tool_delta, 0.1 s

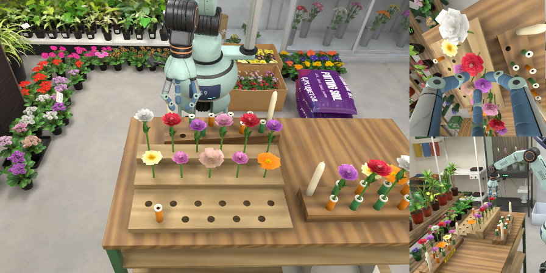R -57 555 729, -4 99 -17, 75 14 65, 35, tips 0 -26 146, 22 12 146, -22 13 146. Base. Camera 820, 2 69 73, 100 -3 0

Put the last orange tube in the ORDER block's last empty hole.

R468458511504496503501t500500499i500500500m501500500 B500500500
